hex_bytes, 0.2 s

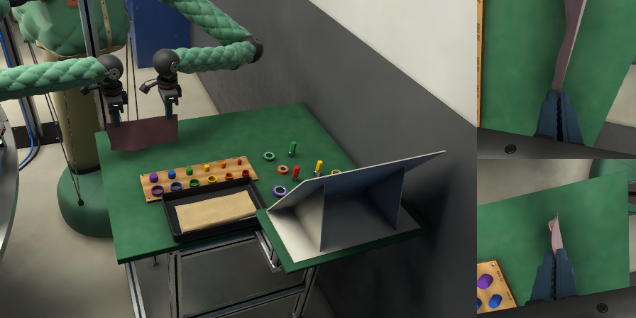R -359 855 1175, 0 100 0, -36 0 93, 2. L -188 856 1240, 0 100 0, -36 0 93, 2. Base. Camera 1771, 5 64 76, 100 -7 0

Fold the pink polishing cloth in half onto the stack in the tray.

800800800800800800F6E800800800800800800F6E800800800
